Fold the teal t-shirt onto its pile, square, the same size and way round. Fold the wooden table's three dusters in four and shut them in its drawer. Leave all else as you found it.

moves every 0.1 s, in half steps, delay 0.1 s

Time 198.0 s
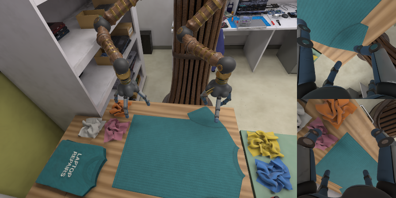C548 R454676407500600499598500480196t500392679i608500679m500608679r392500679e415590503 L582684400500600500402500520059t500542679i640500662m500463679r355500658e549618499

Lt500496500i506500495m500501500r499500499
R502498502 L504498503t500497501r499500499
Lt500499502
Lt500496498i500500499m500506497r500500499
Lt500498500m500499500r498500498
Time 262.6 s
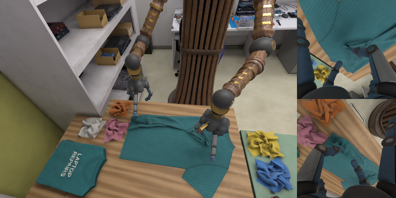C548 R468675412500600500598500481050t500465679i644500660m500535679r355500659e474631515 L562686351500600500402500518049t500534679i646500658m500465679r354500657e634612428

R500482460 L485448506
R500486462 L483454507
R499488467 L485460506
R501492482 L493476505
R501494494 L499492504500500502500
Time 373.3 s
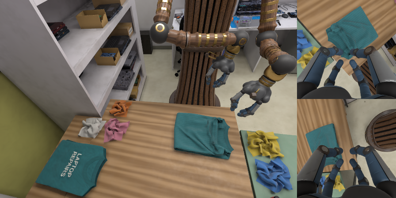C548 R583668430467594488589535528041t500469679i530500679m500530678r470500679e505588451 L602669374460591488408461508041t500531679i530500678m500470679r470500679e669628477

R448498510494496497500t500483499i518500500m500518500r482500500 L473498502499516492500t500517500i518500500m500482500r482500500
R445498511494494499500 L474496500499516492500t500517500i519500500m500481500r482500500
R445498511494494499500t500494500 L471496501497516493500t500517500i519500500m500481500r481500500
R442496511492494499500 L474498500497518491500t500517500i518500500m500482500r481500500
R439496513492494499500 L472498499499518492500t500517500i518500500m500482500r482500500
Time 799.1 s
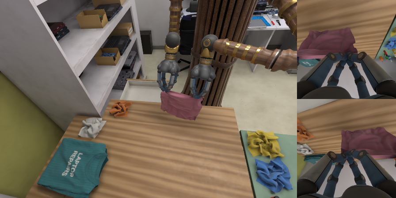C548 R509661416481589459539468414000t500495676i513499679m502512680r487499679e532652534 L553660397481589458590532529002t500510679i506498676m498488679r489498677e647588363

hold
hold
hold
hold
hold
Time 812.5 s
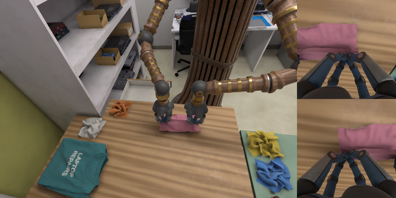C548 R503707392500600498563499422000t500495676i513499679m502512680r487499679e482616494 L550706385500600498578501563002t500510679i506498676m498488679r489499677e649606374

R505520531 L506520535502498500500e498516512
R503518529 L505520533e496516512
R502518527e498506512 L503520533e494516511
R502520525 L503522529e492514509
R501518520 L502522523
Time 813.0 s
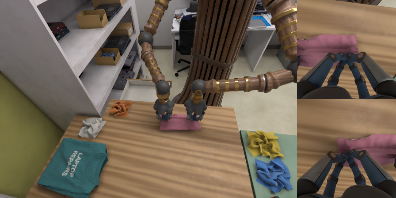C548 R505713399500600500564500423000t500495676i513499679m502512680r487499679e482620499 L551712395500600500577500564002t500510679i506498676m498488679r489499677e649610378

R501516516 L501518518
R498506510 L500508512
R499500506 L501502506
hold
hold
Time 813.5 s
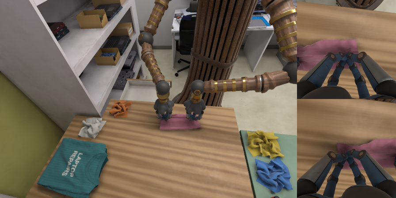C548 R505716402500600500564500423000t500495676i513499679m502512680r487499679e482622502 L552716398500600500577500564002t500510679i506498676m498488679r489499677e649612379

hold
R499504504 L499502506
R497508506 L498508510
R497512508500500502500 L498512514500498500500
R495512507 L496514514
R497512508 L496512514
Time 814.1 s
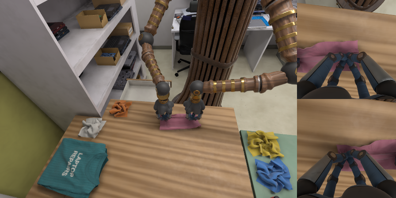C548 R504718403500600500564500423000t500495676i513499679m502512680r487499679e483622502 L551718400500600500576500565002t500510679i506498676m498488679r489499677e648614380

R497510506 L498510512
hold
hold
hold
R499498504t500513491i472501481m498468478r530501479 Lt500480487i478502484m502529480r525501483
Rt500504495i482501487m498479485r519501486 Lt500490491i488502490m502518486r515501489
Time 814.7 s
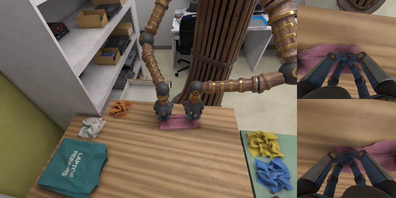C548 R504720404500600500564500423000t500496676i513499679m502512680r487499679e483623503 L551720402500600500576500565002t500510679i506498676m498488679r489499677e647615381

Rt500486502i503501496m498502495r498501495 L501500504t500511500i509502499m502497496r495501498
R499498504t500477503i517501500m498518498r483501499 Lt500517501i524501503m502482500r481501502
Rt500480504i519502502m499521500r480502501 Lt500520501i524500505m502479502r478500504
Rt500484503i516501503m499520503 Lt500513500i518500504r483500504
Rt500492501i507500501m500509501r493500501 Lm500493501r493500501
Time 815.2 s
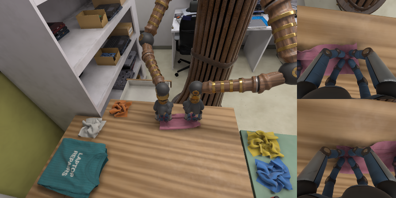C548 R503720404500600500564500423029t500476678i525500678m500524677r475500677e483623503 L551720402500600500576500565032t500527679i524500677m500475678r475500678e647615381

Rm500502500 Lt500501500
R500500502m500499500
hold
R499500504 L501500504
R499502506 L501502504
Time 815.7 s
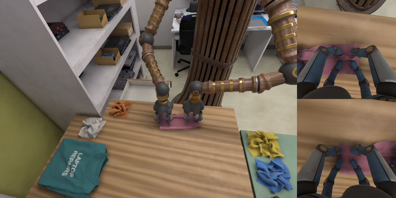C548 R503721404500600500564500423045t500468679i532500679m500532679r468500678e483623503 L551720402500600500576500565044t500532679i532500679m500468679r468500679e647615381

R499502506 L501502504
R497502506 L503502507
R497502506 L503502507
R499502506 L501502504
R499502506 L501502504
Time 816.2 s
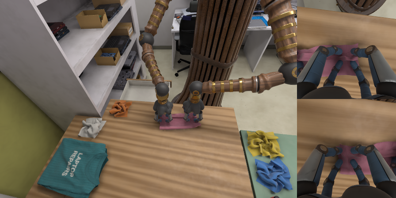C548 R503721405500600500564500423044t500469679i532500678m500532679r468500678e483623504 L552721402500600500576500565044t500532679i532500679m500468679r469500679e647616382

R497502508 L501504504
L503504507
R499502506i501500501 L503502507r499501501
R499502506t500499501
L503502505m501500501
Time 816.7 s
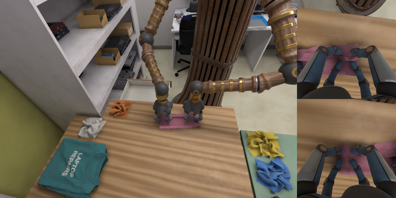C548 R503721405500600500564500423044t500469678i531501678m500532679r468500678e483624504 L552721403500600500576500565043t500531679i532500679m500468678r469499678e648616382

R499502506t500498501
Ri501499501
R499502506i502498501 L501502504r498502501
hold
Rt500498501 Lm500499500
hold
R499496504t500497501 L501494504r497501501
R499480504i503499502 L501472504
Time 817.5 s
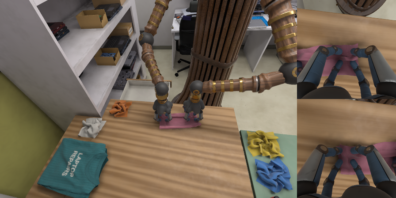C548 R502721406500600500564500423044t500469679i531500679m500532679r468500678e483624505 L552721403500600500576500565043t500532679i532500679m500468679r469500678e648616382

R499464504i502499501 L502450502r499500501
R499452504t500501499i500500499 L502438502500502498500r501499500
R501448504i499501499 L506436503498504500500
R499446504498500500500i499501499 L510436500494506501500
R497446506494500499500t500501500 L517436497492508501500
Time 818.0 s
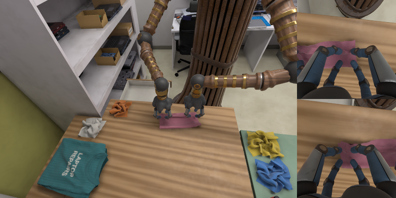C548 R502712406499600500564500423045t500467679i533499679m500532679r468500678e480623507 L553709403500600499577500564044t500532679i532500679m500468679r467500679e651611379

R494444511492500501500e476494524 L526434492490510500500
R490444515490500500500e473494530 L536434490490512500500
R485444518490500500500 L545436485490512500500
R482444521490502500500 L554440480492510501500
R480448525490502500500 L560444477492510501500e557436487
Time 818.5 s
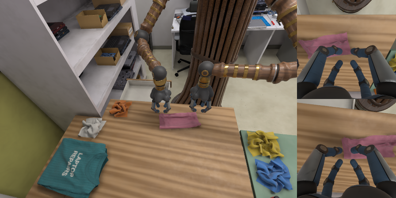C548 R500696408499600491564494423044t500468679i532500679m500532679r468500678e473622516 L561691400498600490583507555044t500532679i532500679m500468679r468500679e659600373

R475452526490500500500 L563450476490510500500e560432489
R475454526492500501500 L565456476492508501500
R476458524494500501500 L563462476494508501500
R476464522494500501500 L561468475492508501500
R481474519494500499500 L548476481494506501500
